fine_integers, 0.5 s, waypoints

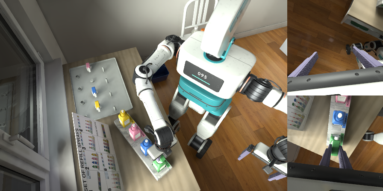R 523 49 216, 0 0 -100, -97 23 0, 23. L 300 410 253, 0 0 -100, 0 -100 0, 128. Base. Camera 779 185 1168, -42 -37 -83, -64 76 -2
52309,4876,21616,-19533,24588,-52,2294,29974,41014,25336,31411,6,1,12800,0,0,0

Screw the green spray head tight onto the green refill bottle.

52308,4976,21616,-19541,24580,-51,4393,29974,41017,25334,31411,5,1,12800,-2,-4,-3
